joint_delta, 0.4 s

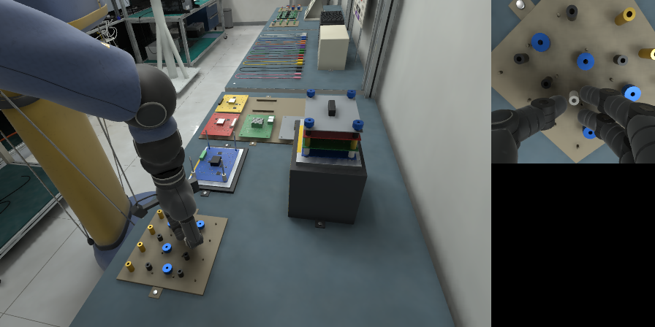R joints 68 85 -109 109 -51 -14 -8, 439 -633 29, -1 1 -100, -47 89 1, 13, tips 0 -19 176, 15 17 179, -15 17 178. Torso joints 903. Base. Camera 570 -1029 538, 3 78 -62, 99 -10 -7

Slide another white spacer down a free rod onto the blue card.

R500500500500500500500488t500506500i500492499m500493500 B500500500
